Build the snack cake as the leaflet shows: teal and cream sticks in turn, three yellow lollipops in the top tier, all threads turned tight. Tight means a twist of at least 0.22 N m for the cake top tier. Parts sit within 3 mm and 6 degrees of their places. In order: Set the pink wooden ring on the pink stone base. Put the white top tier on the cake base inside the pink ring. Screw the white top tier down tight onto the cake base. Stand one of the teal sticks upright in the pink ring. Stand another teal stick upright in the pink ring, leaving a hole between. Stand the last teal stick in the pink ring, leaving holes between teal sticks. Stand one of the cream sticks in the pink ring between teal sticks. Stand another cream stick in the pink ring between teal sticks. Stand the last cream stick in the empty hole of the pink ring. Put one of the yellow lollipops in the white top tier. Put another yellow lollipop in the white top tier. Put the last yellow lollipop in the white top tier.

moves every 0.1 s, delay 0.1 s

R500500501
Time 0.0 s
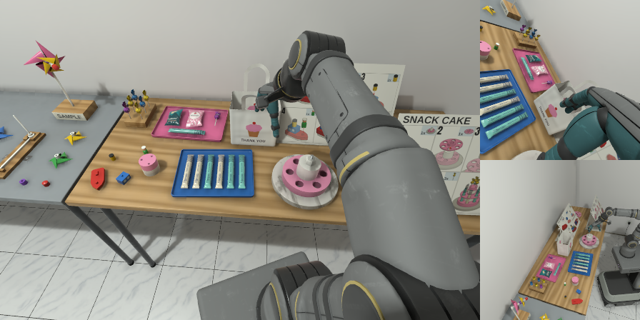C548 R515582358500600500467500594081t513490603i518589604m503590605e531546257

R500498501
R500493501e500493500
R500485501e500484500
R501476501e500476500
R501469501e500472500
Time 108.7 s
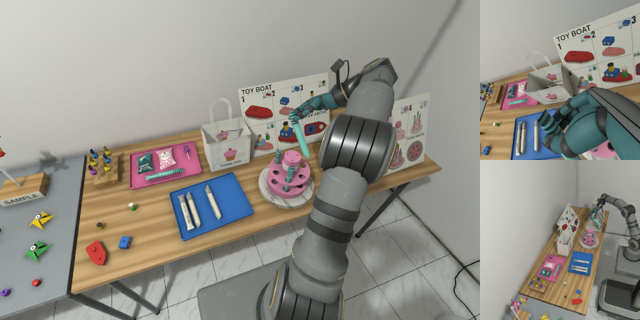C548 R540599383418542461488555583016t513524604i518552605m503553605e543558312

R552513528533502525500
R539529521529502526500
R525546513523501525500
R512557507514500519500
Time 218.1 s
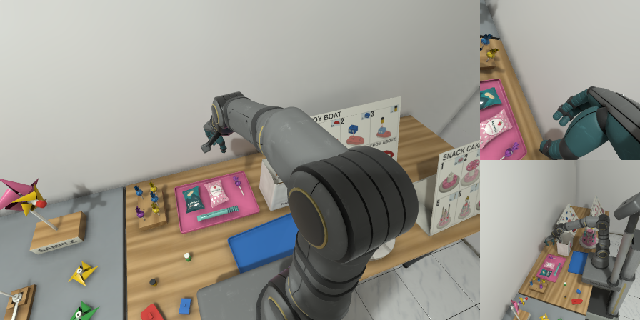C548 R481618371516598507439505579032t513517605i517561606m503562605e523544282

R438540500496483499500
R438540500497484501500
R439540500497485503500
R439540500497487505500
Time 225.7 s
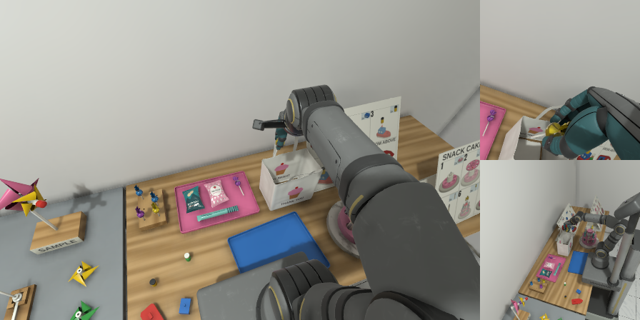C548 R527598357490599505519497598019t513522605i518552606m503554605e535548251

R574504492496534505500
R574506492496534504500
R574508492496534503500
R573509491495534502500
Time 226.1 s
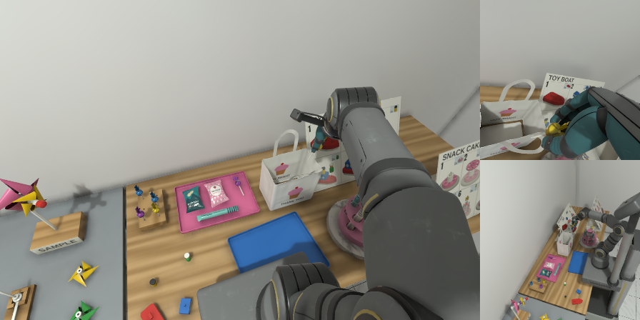C548 R550599355485599506554503584019t513522605i518552606m503554605e531547251

R573509492495534501500
R573508492495533499500
R573508492495532498500
R573508492494531497500
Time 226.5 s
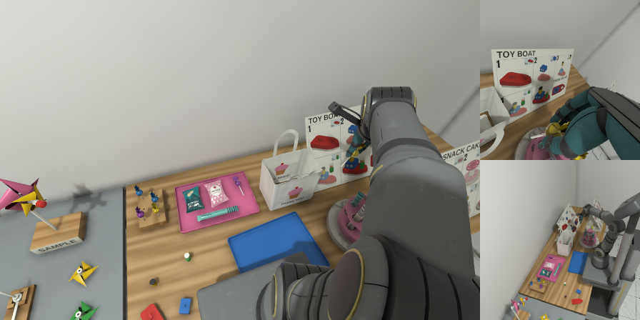C548 R573601352485599507580508559019t513522605i518552606m503554605e528545260

R573509492494530496500
R573509492494529494500
R570510492494528492500
R559516492495524492500
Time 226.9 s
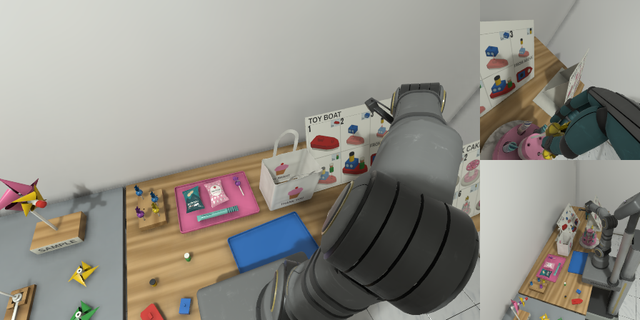C548 R596604349490599505595508529019t513522605i518552606m503554605e530544274

R543525493496519492500
R520536494497512494500
R501544495
R487548495
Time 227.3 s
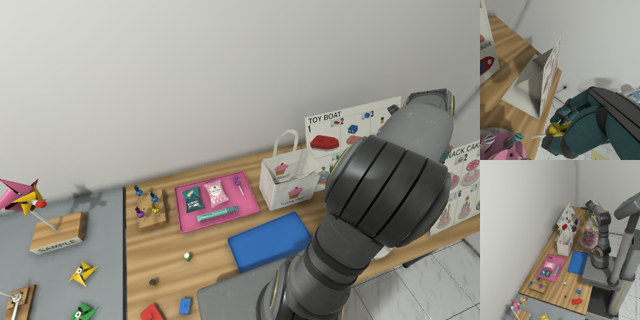C548 R611610346498600501600502506019t513522605i518552606m503554605e534545285

R483547496
R486535497
hold
hold
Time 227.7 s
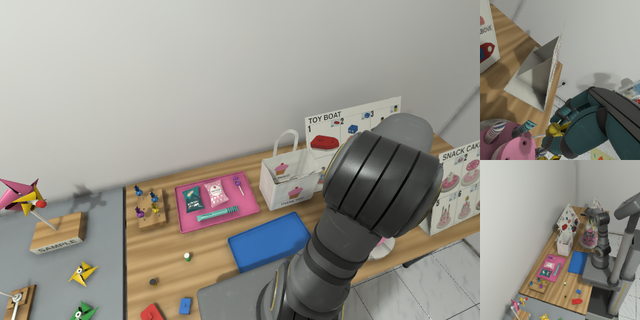C548 R608625344500600500600500504019t513522605i518552606m503554605e534545287

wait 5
R499500501
hold
hold
hold
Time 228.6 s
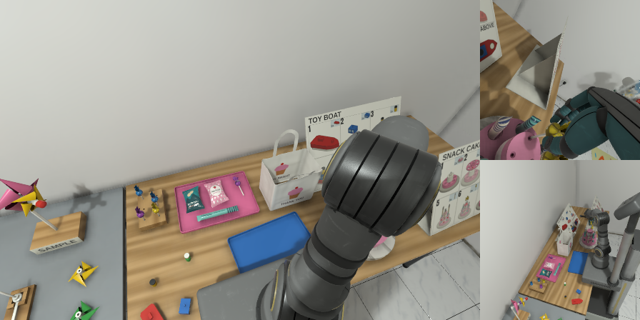C548 R607627344500600500600500504019t513522605i518552606m503554605e534545287

R504500502499500506500
R508500503498500511500
R508502503498500511500
R505504502
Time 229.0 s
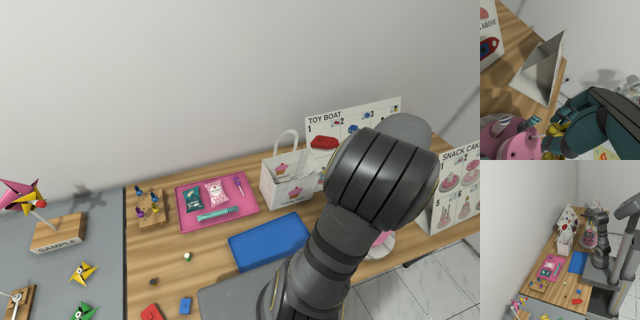C548 R608627345493600499600507504019t513522605i518552606m503554605e535546289

R501506501
R500506500
R500505500
hold
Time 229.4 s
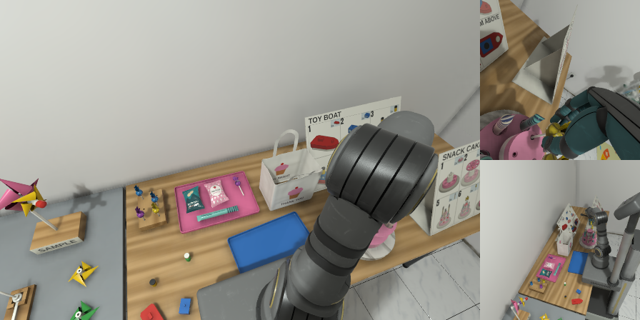C548 R608629345489599498599511504019t513522605i518552606m503554605e537547291

hold
hold
hold
R500505501
R500510501
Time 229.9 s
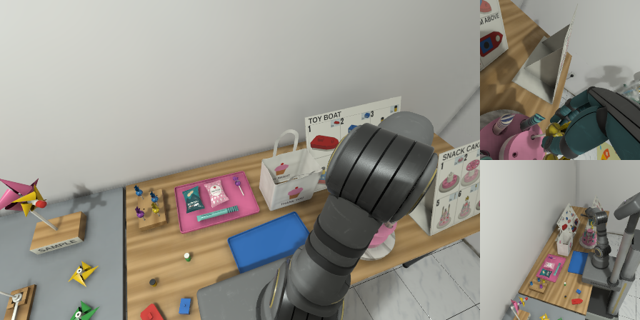C548 R608629345489599498599511504019t513522605i518552606m503554605e537547292

R500514501
R499514500
R499510500
hold
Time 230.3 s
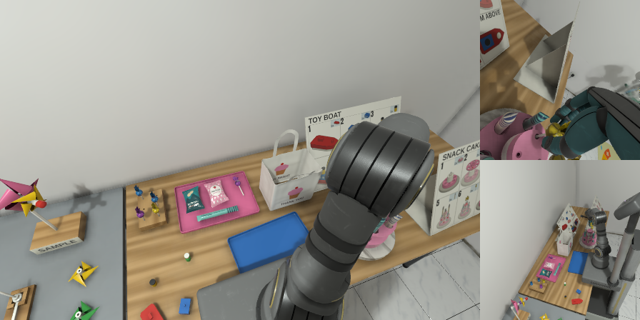C548 R608633345489599498599511504019t513522605i518552606m503554605e537547293

hold
hold
R500500501
hold
Rt500502500i500498500
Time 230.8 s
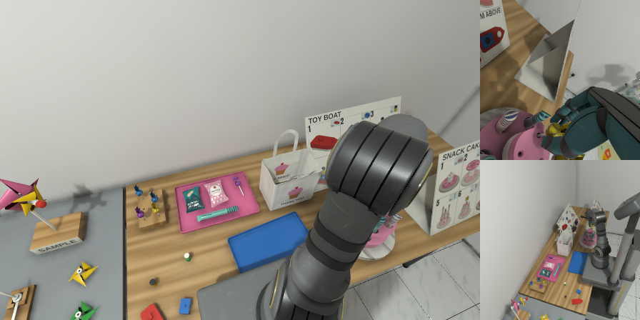C548 R608634345489599498599511504019t513522605i518552606m503554605e537548294

Rt501500500i500499500m500499500
Rt500499500i500501500m500501500
Rt500498500i500502500m500502500
Rt500498500i500503500m500503500
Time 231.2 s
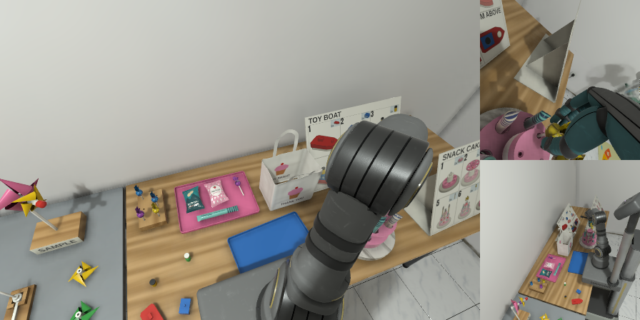C548 R608634345489599498599511504021t513520605i518553606m503555605e537548294

Rt500497500i500503500m500504500
Rt500496500i500508500m500506500
Rt500498500
Ri500505499
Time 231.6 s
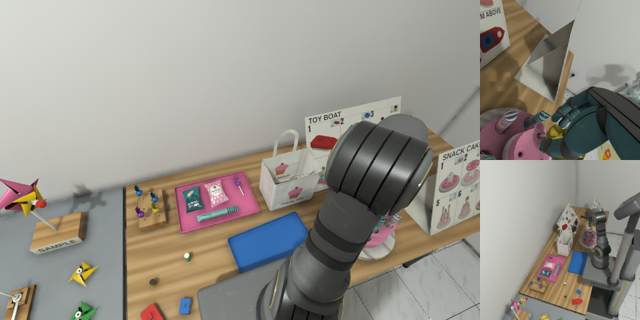C548 R608634345489599498599511504030t513517605i518559606m503560605e537548294

hold
hold
hold
R500491501
R500475501
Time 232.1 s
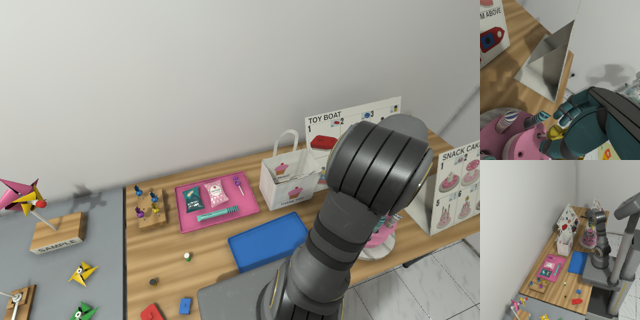C548 R608634345489599498599511504032t513517605i518562605m503562605e537548294

R494462503500498500500
R484457506501495500500
R469462512502489500500
R454472518504483499500
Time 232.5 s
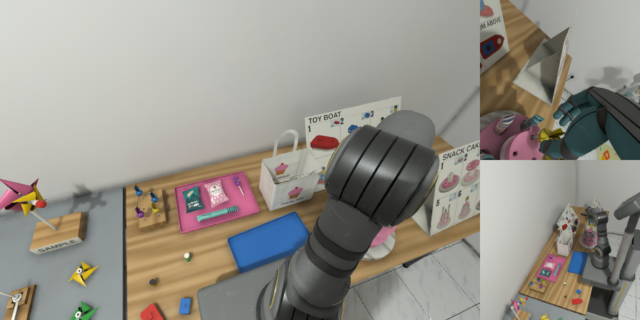C548 R607625346489599499599511506032t513517605i518562605m503562605e535546289

R443480522505479499500
R439485524506477498500
R438487524507476498500
R439488524507476498500
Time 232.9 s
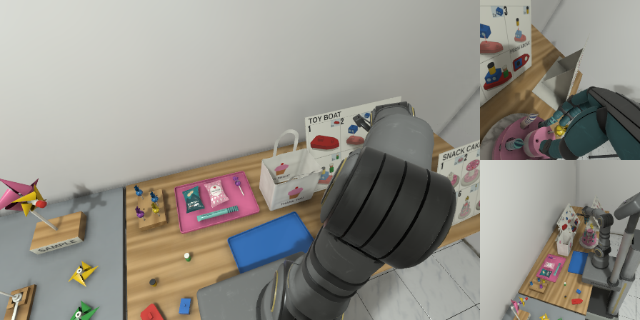C548 R591617352491600502596508526032t513517605i518562605m503562605e531544278

R439488523506476498500
R440488523506476497500
R441488523506475497500
R441488523506475496500
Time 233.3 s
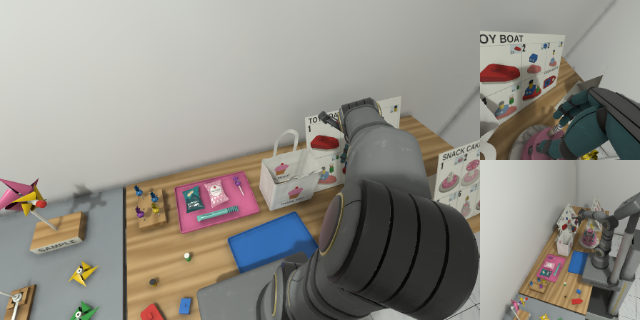C548 R572613359493600507586503551032t513517605i518562605m503562605e529544270

R441488523506476496500
R440488523506476496500
R440488523506476495500
R439488523506476495500
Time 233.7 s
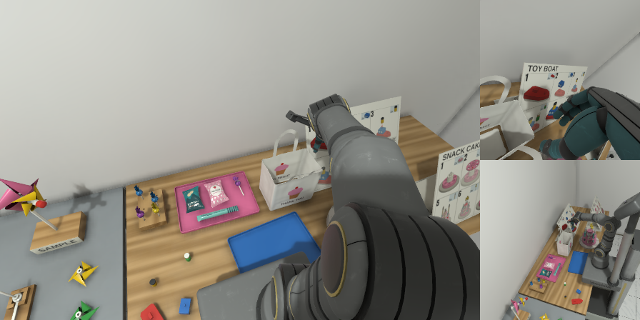C548 R553609367495599512569495572032t513517605i518562605m503562605e528544266

R438488523506476495500
R435490522506476495500
R433494519505476495500
R432500515504475494500
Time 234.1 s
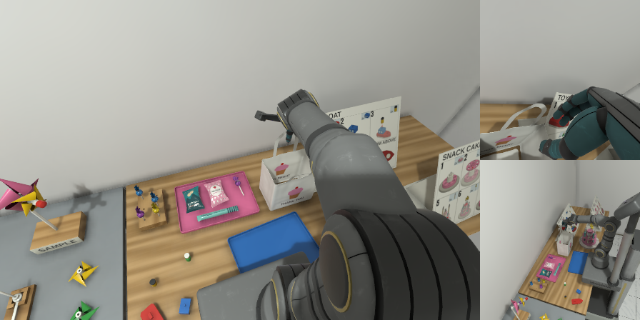C548 R533605374498599517547486587032t513517605i518562605m503562605e528544266

R431507509502475494500
R431513503501475494500
R433521497499476493500
R435527491498476493500
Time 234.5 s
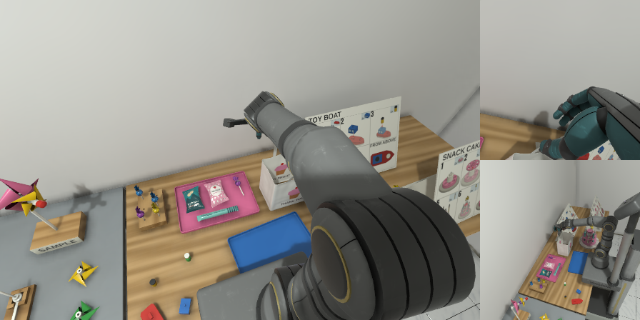C548 R511607378500598520520481596032t513517605i518562605m503562605e527544270

R438532486497476492500
R440535482496476492500
R441537480496477492500
R442538479495477492500
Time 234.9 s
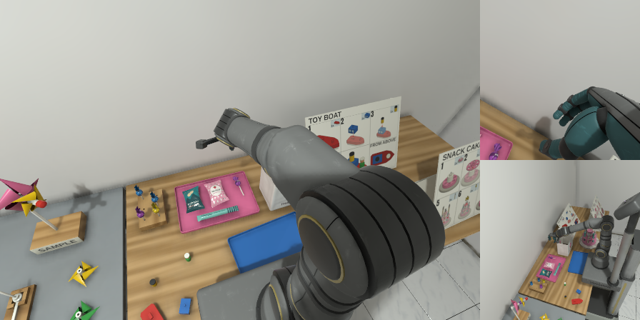C548 R491616374504598518493483598032t513517605i518562605m503562605e525543275

R442538479496477492500
R443538479496477493500
R443538479496477493500
R443538478497477493500
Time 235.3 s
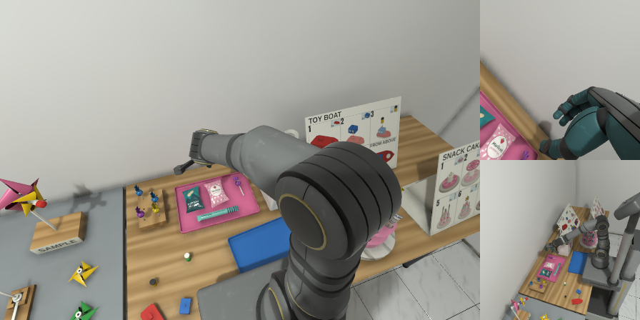C548 R472628367509599515467489594032t513517605i518562605m503562605e521544283

R443538478497477494500
R443538478498478495500
R443538478498478496500
R443538479498479496500
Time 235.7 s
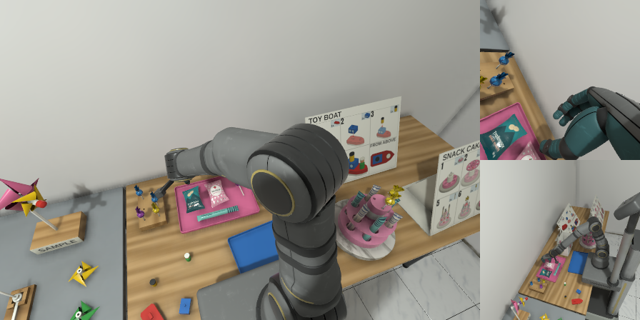C548 R454640360513598514444496583032t513517605i518562605m503562605e514548293

R443538478498480497500
R444538478499480498500
R453531482499484499500
R471520488500489500500
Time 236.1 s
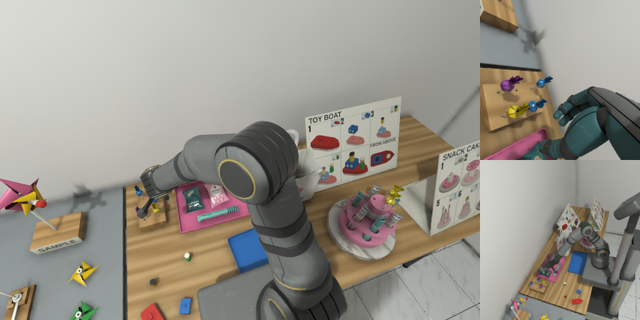C548 R436653353514598515427500568032t513517605i518562605m503562605e503555302

R487509495500495500500
hold
hold
hold
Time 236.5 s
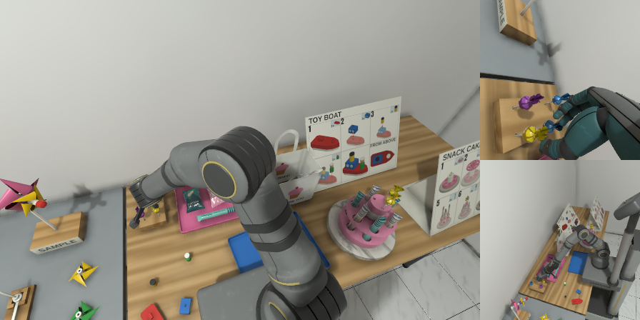C548 R428658349513598516421501561032t513517605i518562605m503562605e499559305

R502511501500500501500
R503524501
R503532500
R502532500
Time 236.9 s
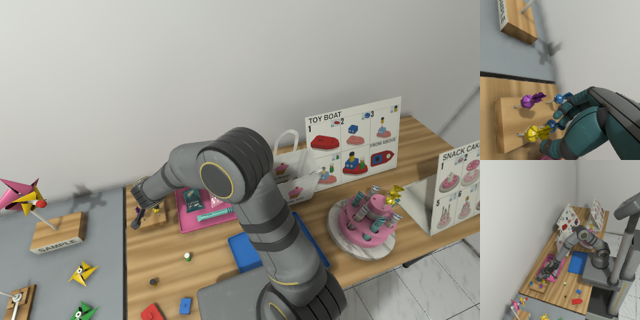C548 R428661350513598516421500561032t513517605i518562605m503562605e497560305

R501524500
R501517500
hold
hold
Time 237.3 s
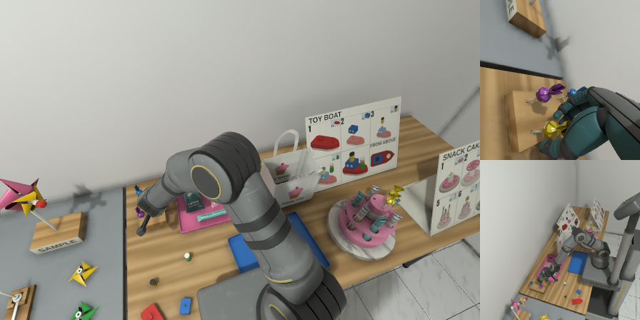C548 R429670349513598516421500561032t513517605i518562605m503562605e494564308

hold
hold
hold
Rt500507500i500496500m500495500
hold
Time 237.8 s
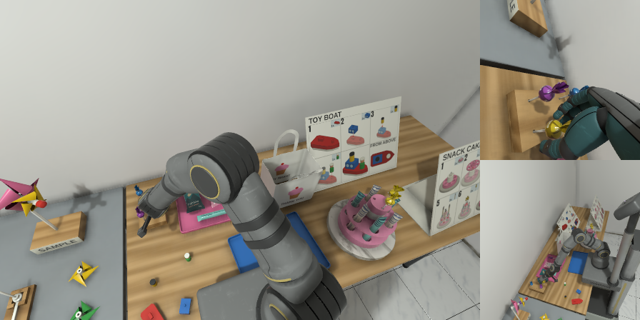C548 R429671349513598516421500561032t513517605i518562605m503562605e493565308

Rt500507500i500496500m500495500
Rt500506500i500496500m500495500
Ri500496500m500495500
Rt500500499i500498501m500499500
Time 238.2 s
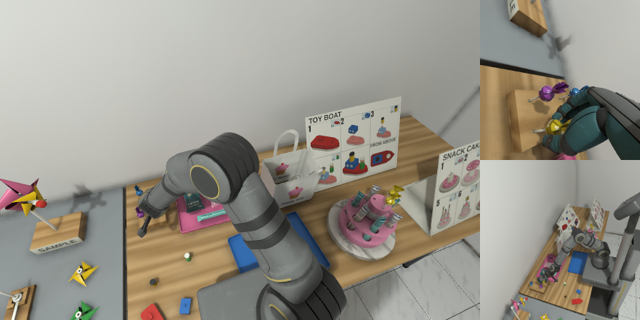C548 R429671349513598516421500561020t513524605i518557605m503556606e493565308

Rt500505498i500499499m500499499
Ri500500499m500500499
Rt500507499i500498499m500498499
Rt500505500
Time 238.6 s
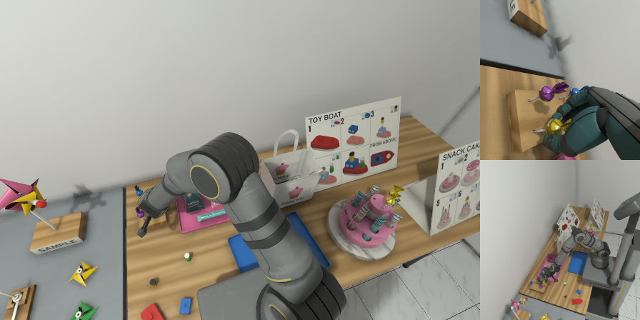C548 R429671349513598516421500561019t513525604i518557605m503556605e493565308

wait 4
Rt500502499i500499500m500499500
Rt500500499i500499500m500499500
Rt500499500i500501500m500501500
Rt500498500i500502500m500502500
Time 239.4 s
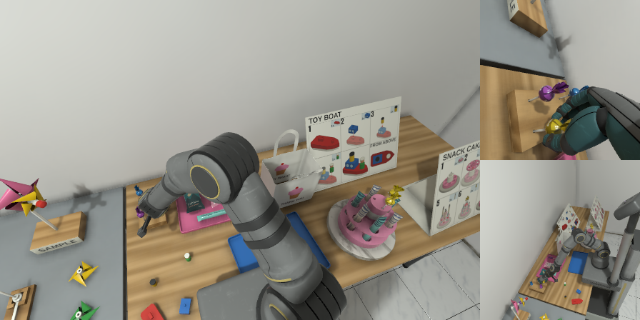C548 R429671349513598516421500561020t513524605i518558605m503556606e493565308

Rt500498500i500503500m500503500
Rt500497500i500503500m500503500
Rt500494500i500503500m500503500
Rt500496500i500501500
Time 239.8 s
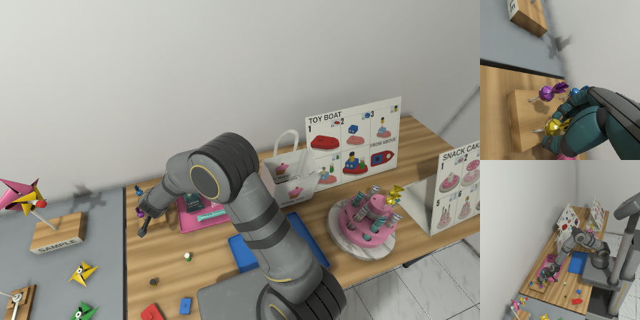C548 R429671349513598516421500561025t513522605i518560605m503559606e493565308

Ri499499500m500501500
hold
R501500500
R502501500
Rt500507500i500495500m500494500
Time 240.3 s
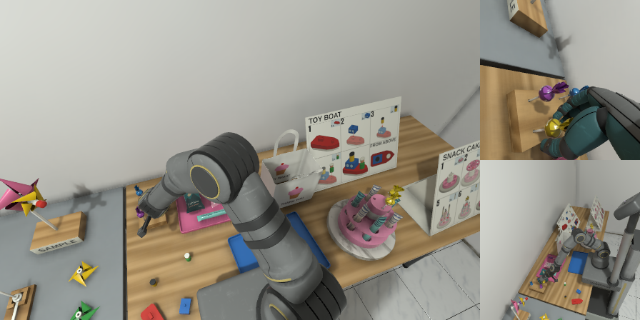C548 R429671349513598516421500561029t513518605i517560605m503560606e493565308

R502501500
Ri500495500m500494500
Rt500506500i500495500m500494500
Rt500502499i500499499m500499499
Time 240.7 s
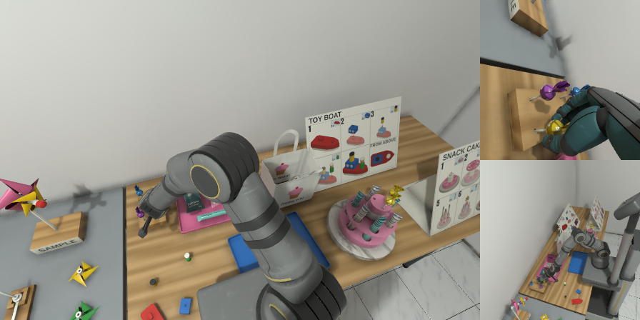C548 R429671349513598516421500561020t513523605i517556606m503555606e493565308

Rt500505498i500498499m500499499
hold
hold
Rt500502500
